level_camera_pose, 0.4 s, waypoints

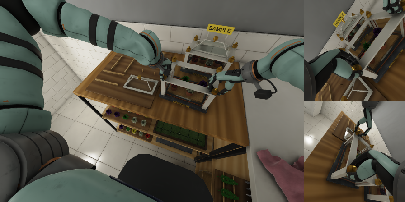R 234 343 267, 1 100 0, -71 1 71, 19, tips 12 24 104, 18 55 105, 3 55 105. L 37 343 362, -1 100 0, -59 -1 -81, 17, tips 15 -25 104, 20 -54 105, 5 -55 105. Base. Head 20 47. Camera 494, -5 83 55, 100 6 0
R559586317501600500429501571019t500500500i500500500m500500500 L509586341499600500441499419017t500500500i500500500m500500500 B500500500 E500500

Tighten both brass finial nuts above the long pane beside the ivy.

R558586317501600500500500600003t502510497i499495499m500499500 L509586341500600500401500485002t499491498i500506499m500506498 E499500
